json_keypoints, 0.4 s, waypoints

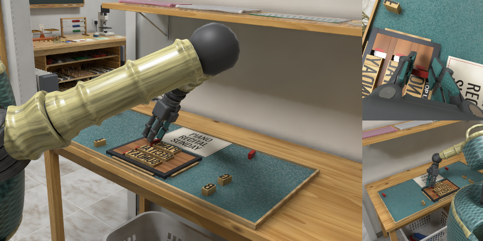R 686 -40 62, -16 41 -90, 99 9 -13, 39. Camera -206 -1054 601, 67 66 -34, 71 -70 4
{"arm": {"points": [704.5, -88.7, 170.4, 656.8, -42.6, 66.2, 714.9, -37.2, 58.6]}}

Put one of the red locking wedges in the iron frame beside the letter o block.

{"arm": {"points": [686.4, -90.3, 163.5, 655.9, -42.9, 54.8, 704.7, -38.4, 54.2]}}
